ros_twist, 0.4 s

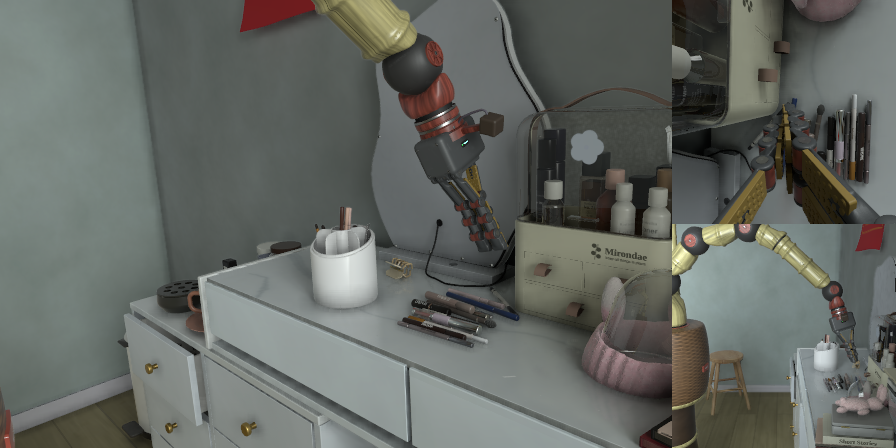R 843 -30 890, 35 -17 -92, -91 -29 -30, 0. Camera 263 -624 1108, 46 86 -22, 87 -49 -7

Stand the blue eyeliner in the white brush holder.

twist: {linear: {x: 0.027, y: -0.055, z: -0.115}, angular: {x: 0.39, y: 0.20, z: -0.26}}
gripper: {position: 0.020}
